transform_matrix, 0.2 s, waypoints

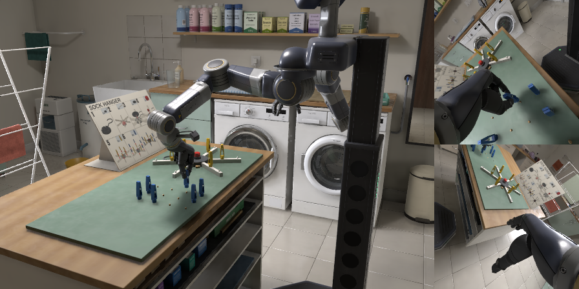R 270 -401 172, 0 0 -100, 71 71 0, 96, tips 15 -12 123, 21 106 124, 4 106 125, -13 107 122, -28 104 102. L 424 295 86, 0 0 -100, 0 100 0, 2, tips 15 -34 124, 16 -58 125, 6 -44 70, -10 -40 62, -21 -39 56. Base. Camera -252 1441 603, 42 -86 -30, -90 -43 -1
right matrix: -0.709 0.705 0.003 0.270 0.705 0.709 0.003 -0.401 0.000 0.004 -1.000 0.172; gripper: 0.096; thumb: 0.015 -0.012 0.123; index: 0.021 0.106 0.124; middle: 0.004 0.106 0.125; ring: -0.013 0.107 0.122; little: -0.028 0.104 0.102
left matrix: -1.000 0.003 0.000 0.424 0.003 1.000 0.001 0.295 0.000 0.001 -1.000 0.086; gripper: 0.002; thumb: 0.015 -0.034 0.124; index: 0.016 -0.058 0.125; middle: 0.006 -0.044 0.070; ring: -0.010 -0.040 0.062; little: -0.021 -0.039 0.056
base: 0.000 0.000 0.000

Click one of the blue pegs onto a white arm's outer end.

right matrix: -0.709 0.705 0.003 0.270 0.705 0.709 0.004 -0.401 0.001 0.005 -1.000 0.173
left matrix: -1.000 0.004 0.000 0.432 0.004 1.000 0.002 0.261 0.000 0.002 -1.000 0.129; gripper: 0.000; thumb: 0.016 -0.042 0.122; index: 0.017 -0.051 0.123; middle: 0.006 -0.043 0.067; ring: -0.010 -0.040 0.059; little: -0.020 -0.039 0.055
